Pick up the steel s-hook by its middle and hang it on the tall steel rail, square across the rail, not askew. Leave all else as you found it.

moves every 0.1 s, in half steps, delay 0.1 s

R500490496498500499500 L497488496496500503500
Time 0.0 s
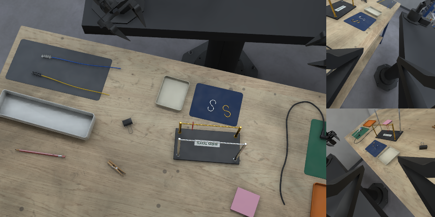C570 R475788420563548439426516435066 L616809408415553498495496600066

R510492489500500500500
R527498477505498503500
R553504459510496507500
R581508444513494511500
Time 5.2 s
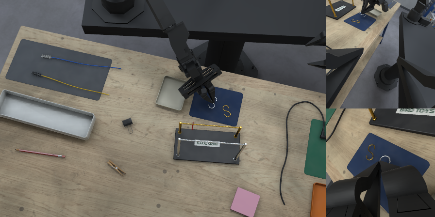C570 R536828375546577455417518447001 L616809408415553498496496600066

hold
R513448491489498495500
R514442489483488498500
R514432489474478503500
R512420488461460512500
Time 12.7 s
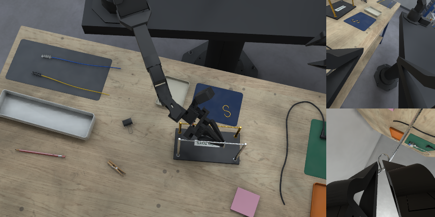C570 R538790327579514440537567564010 L616809408415553498496496600066

R473430509
R470432516
R479432539496500494500
R492432567504500493540
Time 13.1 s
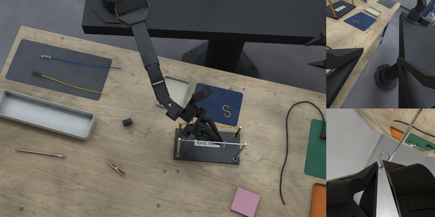C570 R535789329578513439538568563010 L616809408415553498496496600066

R502422597510498494540
R510414616510498494540
R516414617512498495516
R516422599512498495500
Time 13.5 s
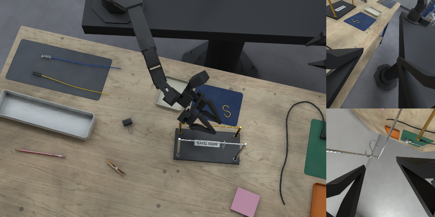C570 R534785341578517440539562568066 L616809408415553498496496600066

R510436567
hold
R499454520
hold
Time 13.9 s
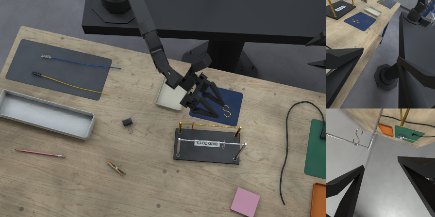C570 R536781350579521442539557573066 L616809408415553498496496600066

hold
hold
hold
hold
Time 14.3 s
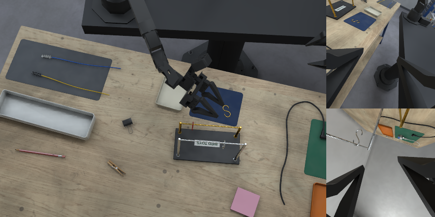C570 R536781350579521442539557573066 L616809408415553498496496600066

hold
hold
hold
hold
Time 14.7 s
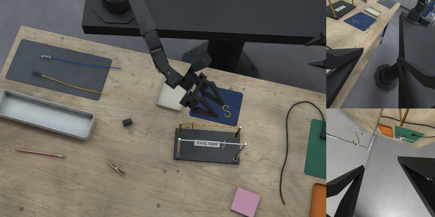C570 R536781350579521442539557573066 L616809408415553498496496600066

done
